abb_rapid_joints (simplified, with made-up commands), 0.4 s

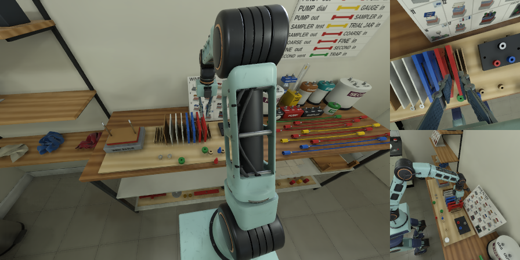R joints -5 28 -9 89 4 64 -3, 556 -7 176, 0 0 -100, -3 -100 0, 20. Torso joints 351. Base. Camera -1 124 638, 68 -9 -73, -14 -99 0
MoveAbsJ [-5.5,27.6,-8.6,88.8,4.5,63.7,-2.5], v10, fine, tool0;
g_MoveTo 19.9;
Set_torso [351.3];
Set_base [0.0,0.0,0.0];

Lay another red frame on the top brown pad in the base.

MoveAbsJ [-5.7,28.1,-8.6,89.7,4.3,62.1,-2.4], v30, fine, tool0;
Set_base [0.1,0.2,0.0];
